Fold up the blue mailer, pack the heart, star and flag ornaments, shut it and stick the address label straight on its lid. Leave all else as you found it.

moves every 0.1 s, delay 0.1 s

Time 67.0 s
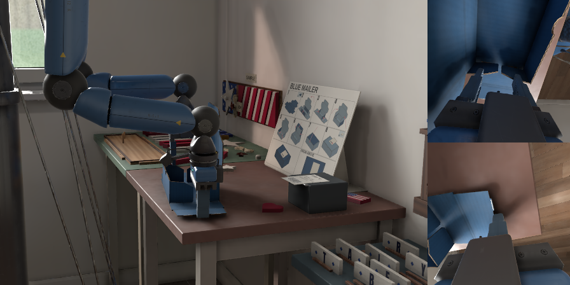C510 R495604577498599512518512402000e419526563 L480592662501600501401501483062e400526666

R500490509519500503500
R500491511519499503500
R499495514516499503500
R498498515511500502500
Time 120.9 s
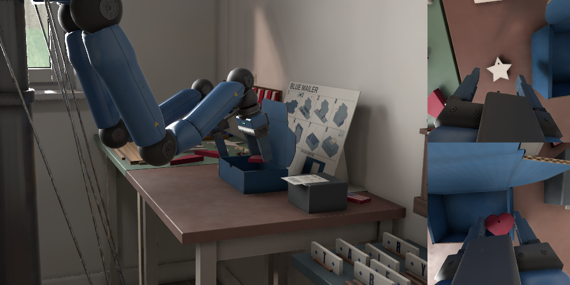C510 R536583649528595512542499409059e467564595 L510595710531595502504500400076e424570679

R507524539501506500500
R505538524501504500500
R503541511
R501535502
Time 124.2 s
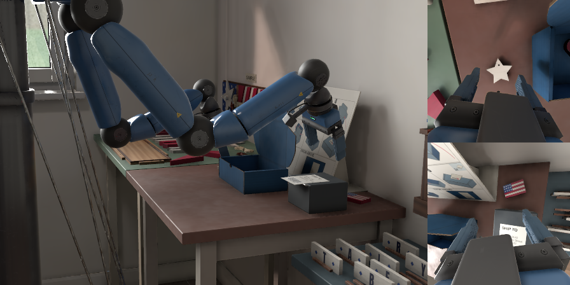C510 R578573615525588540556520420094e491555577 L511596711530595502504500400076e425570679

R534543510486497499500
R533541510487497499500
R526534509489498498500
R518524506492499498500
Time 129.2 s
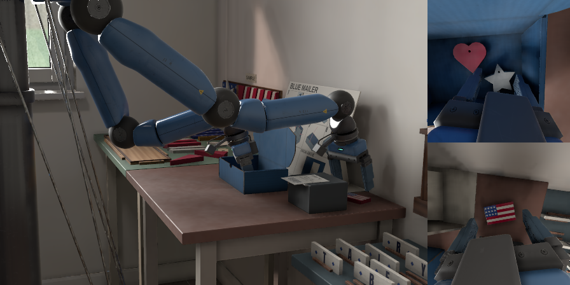C510 R596596620524595519561500421094e505539587 L530604651531595502507500400067e435567663

R504511502 L500479500
R506515503 L500464501
R506518503 L498455504500500500468
R504513502500500499500 L493458517500500499500
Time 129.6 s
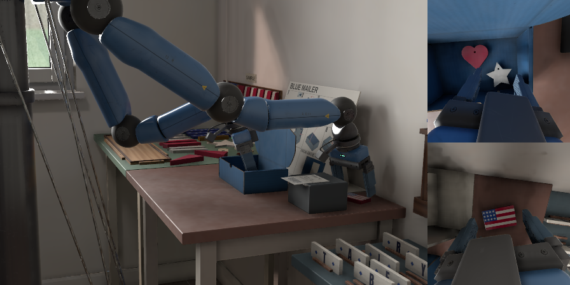C510 R598601621524595519561500421094e507536588 L530592652531595502507500400067e437566663

R502507501500500499460 L487469532501500498500
R501503501500500500460 L483480544501499497500
R500502501500500500460 L480488550502499497500
R500501501500500500460 L480492552502499497500
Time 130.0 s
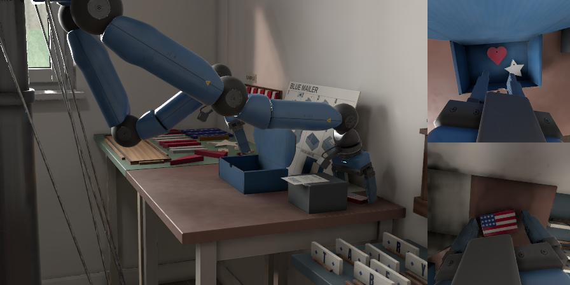C510 R599605622525595519561500421083e510533588 L524580667535594503507500400035e436567667

R500500500500500500460 L480493551502499496500
R500500500500500500490 L480493551502499496500
R500500500500500500490 L480492551502499497500
R499500500500500500490 L480492550502499497500
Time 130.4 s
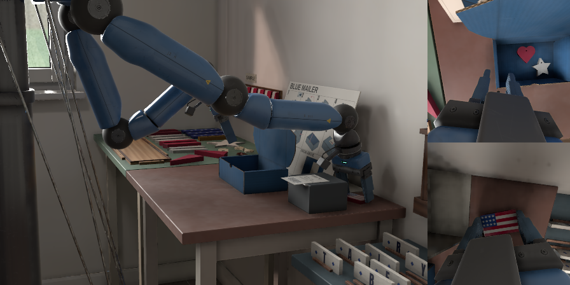C510 R600605622525595519561500421071e510532589 L515577689540592506508502400035e428570673

L481493547502500497500
R500500500 L486494537501500498500
L491496524501499499500
L496498511
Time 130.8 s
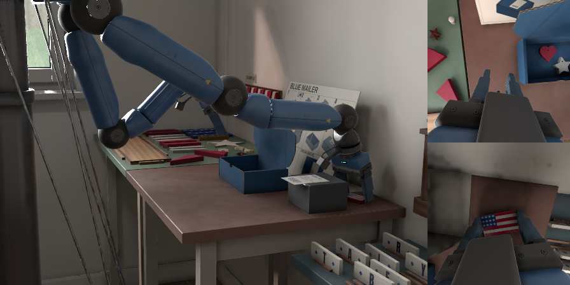C510 R599605622525595519561500421071e510532588 L507574707543590507509504400035e424570678

hold
hold
R498491498
R495481496501500500500
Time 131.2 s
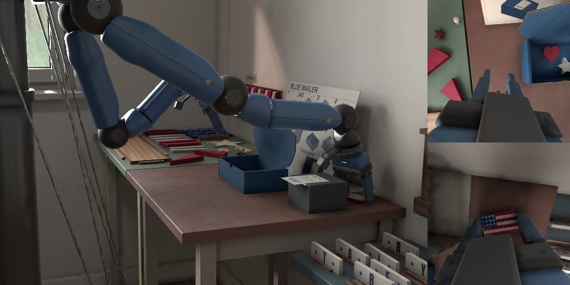C510 R599605622525595519561500421071e510532589 L507574709543590508509504401035e424570679

R490468495505501502500
R486459495510502504500
R483458496515503506500
R478463498516503507500
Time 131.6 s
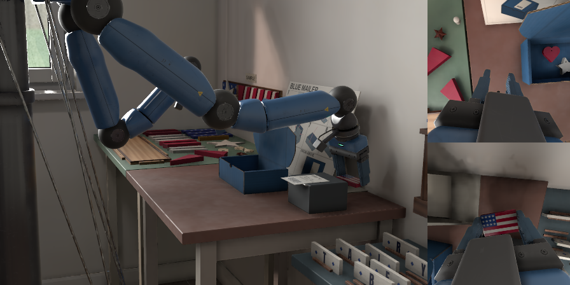C510 R595590620522593528559510420071e505540585 L507574709543590508509504401035e424570679

R467468498513504506500
R455474498509504505500
R448479499505504504500
R446484500502504503500
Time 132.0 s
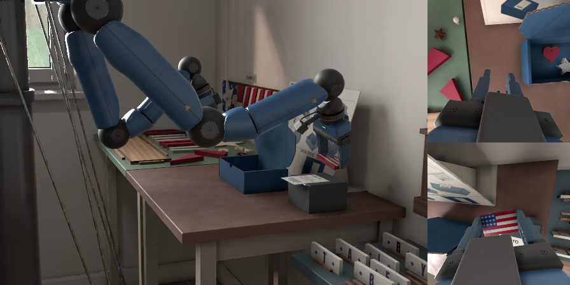C510 R579577618517589542553528420071e497550579 L507574709543590508509504401035e424570679

R446489504500504502500
R447493510498504502500
R450497520497505501500
R455502530495505500500
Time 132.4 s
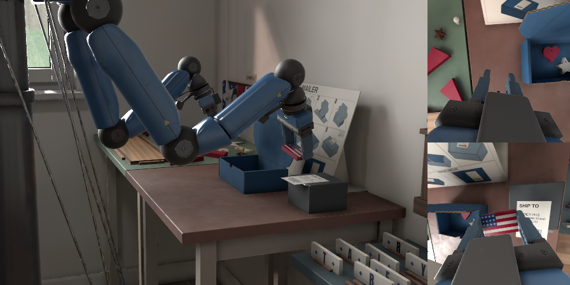C510 R556572621518590540547528416071e482561579 L507574709543590508509504401035e424570679

R462507538494505499500
R468511543493504499500
R473513545493504498500
R475513546493504498500 L500500500
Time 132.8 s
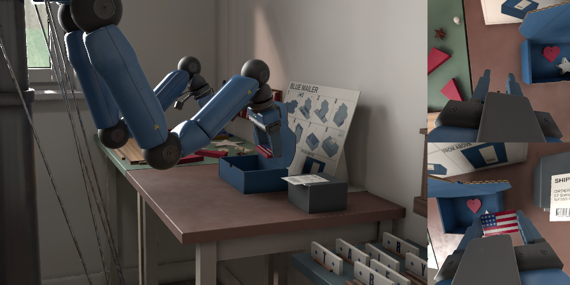C510 R540576638522593529541518411071e470565585 L507574709543590508509504401035e424570679

R475513546493504498500
R475513546493504498500
R475514545493504498500
R476516543494504498500
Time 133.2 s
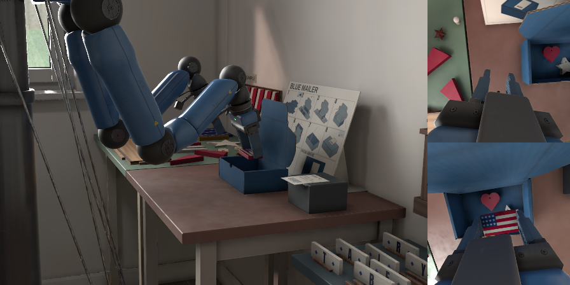C510 R529582658527595517535506407071e465564595 L507574709543590508509505401035e424570679

R482528533496503498500
R489540520497501499500
R495541508
R499534502
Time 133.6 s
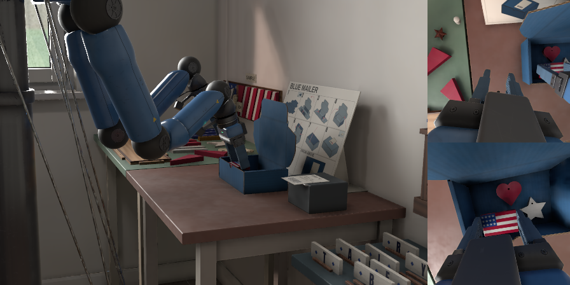C510 R521596671530595509532499405071e461563602 L507574709543590508509504401035e424570679

R501523499
R501512499500500500512
hold
hold
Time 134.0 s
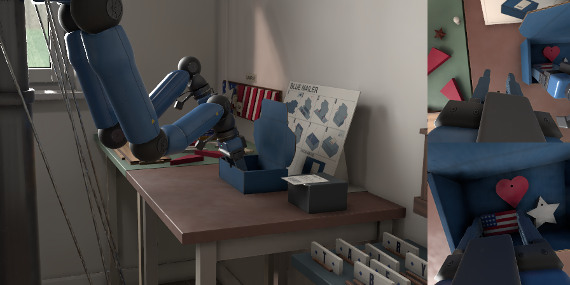C510 R522604671530595510532499405071e460564601 L507574709543590508509504401035e424570679

hold
hold
hold
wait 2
R499496500 L500496500
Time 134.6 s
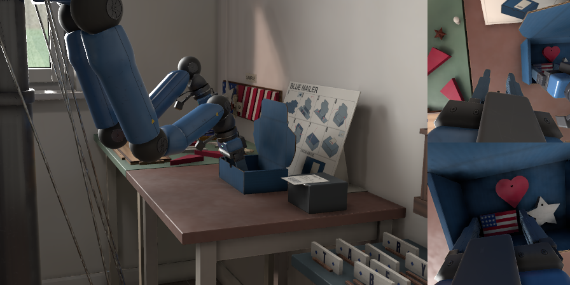C510 R522604671530595509532499405083e460564601 L507574709543590508509504401035e424570679

R500489500e500491499 L500489500e500491500
R500481500e500482499 L500481500e499482500
R500475500e500478500 L500475500e500478500
R499474499e500479500 L499474500e502478501
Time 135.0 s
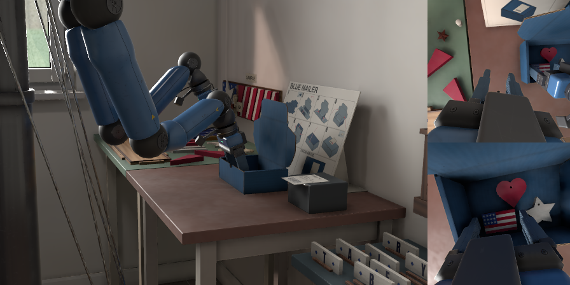C510 R522600671530595510532499405083e460560601 L507569709543590508509504401035e424566679

R500477500e500479500 L500477500e501479501
R500479500e500479500 L500479500e500479500
R500479500e500479500 L500479500e500479500
R500479500e500479500 L500479500e500479500
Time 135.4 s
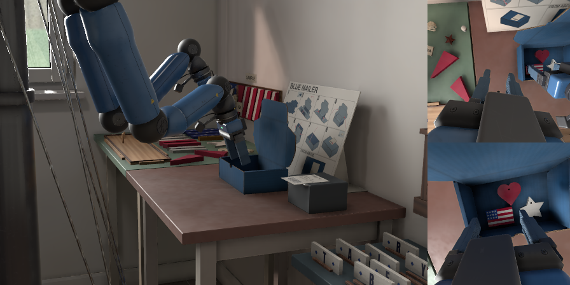C510 R522589671530595510532499405083e460551601 L507559709543590508509504401035e425557679

R500479500e500480500 L500479500e499480500
R500480500e500480499 L500480499e499480500
R500483500e499480499 L500482500e497480499
R500488500e499482498 L500488500e495483498
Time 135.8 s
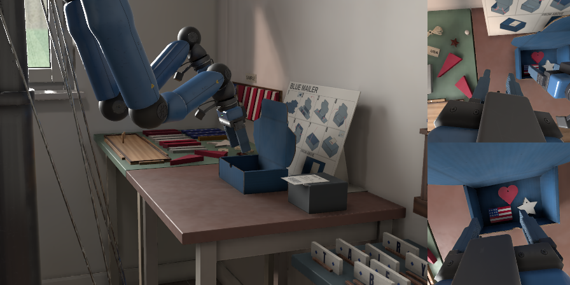C510 R522580671530595510532499405083e460541601 L507549709543590508509504401035e425548679

hold
hold
hold
hold
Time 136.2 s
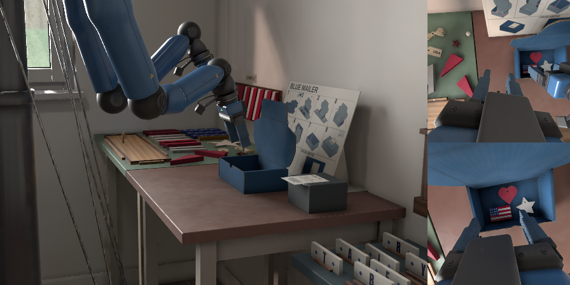C510 R522577671530595509532499405083e460537601 L507547709543590508509504401035e424543679

R500499500
R500499499500500500460 L500499500500501500500
R502497497501497500460 L502500499500504500500
R505495493501493500460 L506502498500509500500
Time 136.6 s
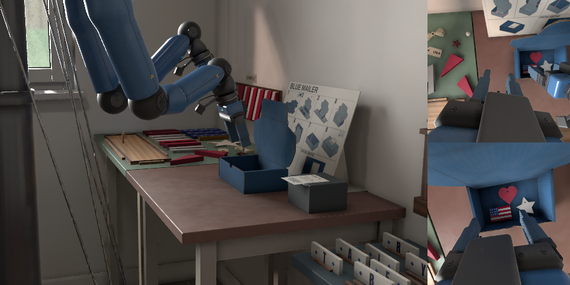C510 R522577671530595510532499405083e460537601 L507547709543590508509504400035e424543679

R508493488500488500500 L511504497500514501500
R512491484500484500500 L513505497500517502500
R514489483500482500463 L514506497500519502500
R514488482500481500500 L514506497500520502500
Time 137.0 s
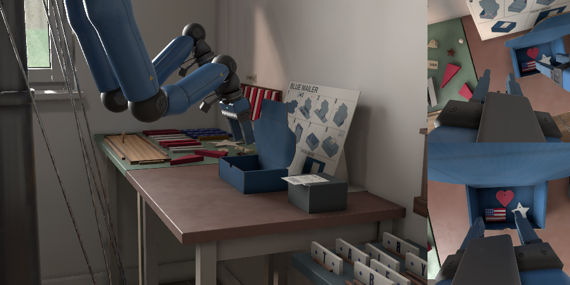C510 R525574666528595515548500412056e461538597 L511548708543590500490504401035e427542681

R513489482501480500500 L514506496500519502500
R513489482501480500500 L514505496500519501500
R513488482500481500500 L514505497501519501500
R513488482500481500500 L514505497501519502500
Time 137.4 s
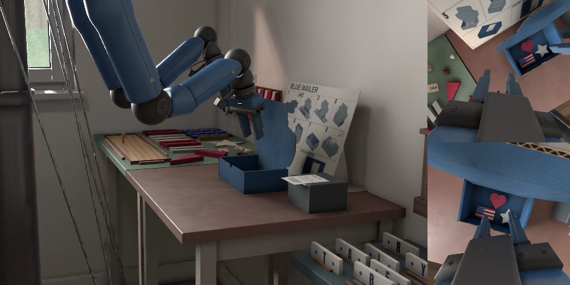C510 R531569658522595524572501430033e464539592 L517551707538592487460504408035e434539684

R513488482500481500500 L514505496500519502500
R512488481500481500500 L514506497500519502500
R512488482501481500500 L514506497500519502500
R513488482501480500500 L514505497500519502500
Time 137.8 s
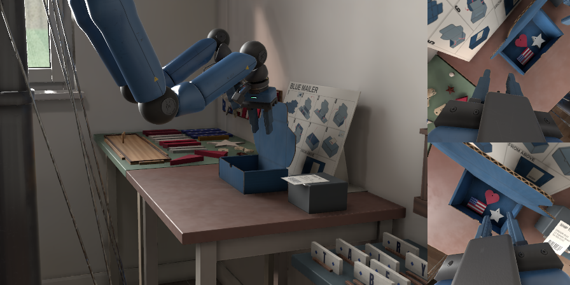C510 R537564650514595529589501454034e468538590 L524554705530593478435503424035e441535688

R513489482500480500500 L513505497500519501500
R514490483500481500500 L514506496500519501500
R514491485500481500500 L514506496501519502500
R515492486500481500500 L513505497501518502500
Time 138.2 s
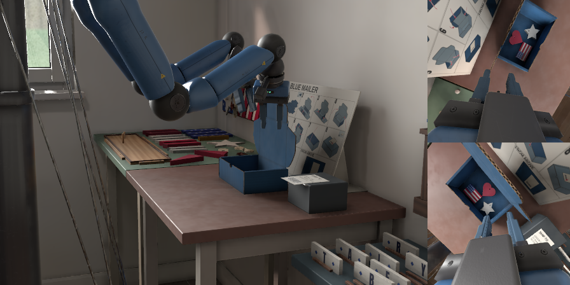C510 R543559642504594533598502482034e476535588 L530557704520593470416501446035e450530691

R517495488500481500500 L510504498500514501500
R518498490501481500500 L507502498500510500500
R519502494501481500500
R519504496500483499500 L500500500500501500500
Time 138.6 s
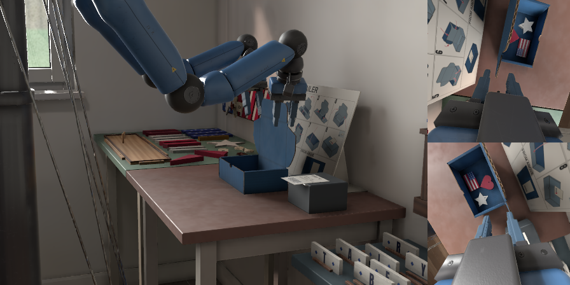C510 R550557637494594534599502512034e485530588 L535559703511594467406499466035e457524692

R515503498500488499500
R510502499500492500500 L500499500
R505501500500496500500
R501500500
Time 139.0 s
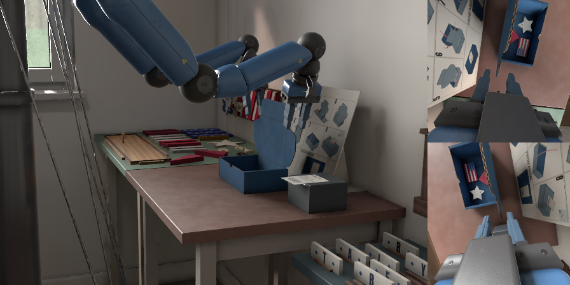C510 R557559636488594532595502531034e493524589 L535559703510594467406499467035e457524692

hold
hold
R499508504 L501509498
R499517507 L503518496
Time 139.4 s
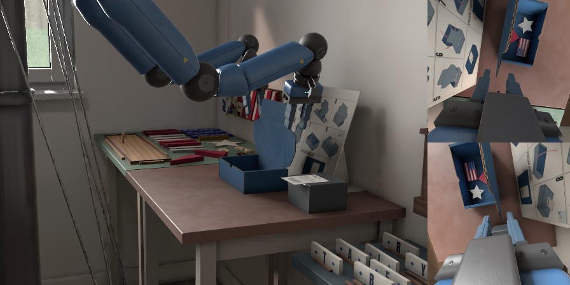C510 R557559636487594532595502532034e493524589 L535559703511594467406499467035e457524692

R498521508 L503521494500499501500
R498518508500500500466 L503519495501499501465
R498512505 L501513497
R499505502 L500505498
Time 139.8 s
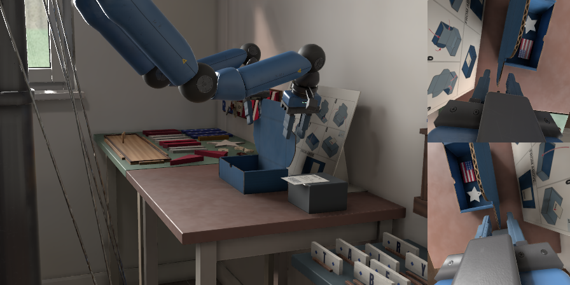C510 R557567639487594532595502532034e492525590 L536567701510594467406498466035e457525691

hold
hold
hold
hold
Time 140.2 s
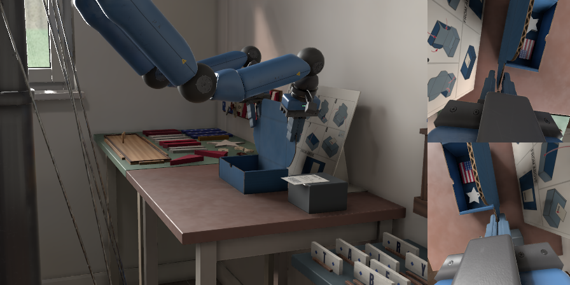C510 R557568640487594532595502532003e491525590 L536568700510594468406498466010e457525690

hold
hold
R499499500499505499500 L498500500500495500500
R497499499499511499500 L497500499500490500500
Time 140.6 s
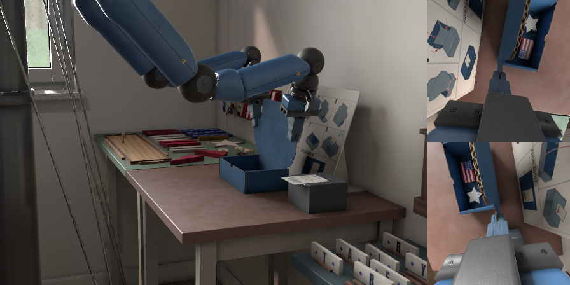C510 R557568640488594532595502531002e491525590 L536568700510594468406498465002e457525690

R495500499500515499500 L496500498500486500500
R494500499500518499500 L495500498500482499500
R494500499500520499500 L494500497500480499500
R494500499500520499500 L494500496500480499500
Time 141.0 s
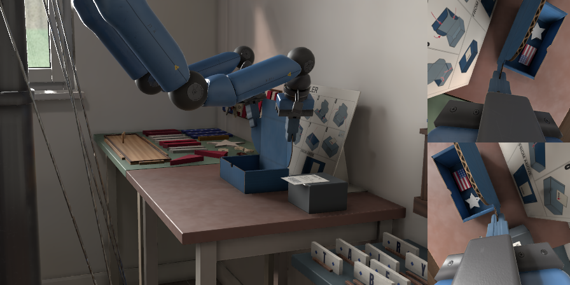C510 R555568640497594534600500508002e486529588 L534568699518594472417499444002e452529688

R494501500500519499500 L495500496500481498500
R493501500501519498500 L495500496501481498500
R493501500501519498500 L495500496500481497500
R493500501501520497500 L495501495500480497500
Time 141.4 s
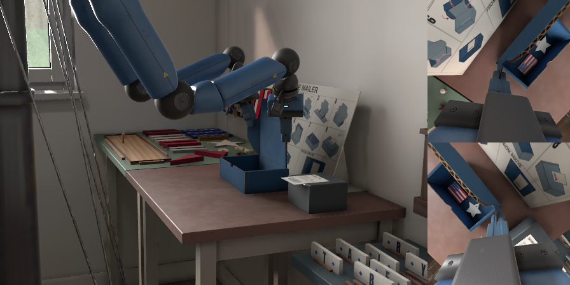C510 R552568639510593535598498478002e478534586 L532568698528594479436502423002e444535684

R492501501501520497500 L495501495500481497500
R492501501502519497500 L495501495500481496500
R493501502502518497500 L495501495500481496500
R493501502503519497500 L495501494500481495500
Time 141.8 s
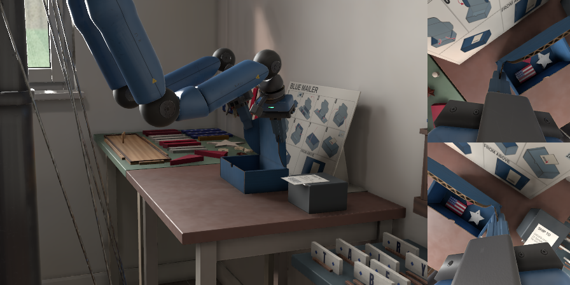C510 R549569640524592532587495451002e469539584 L530569695538592489462505408002e436539680

R493502502503519497500 L495502494500482495500
R493502502503518497500 L495502494499482495500
R493502502504518496500 L496502494499481494500
R493502502504518496500 L496502494499482493500
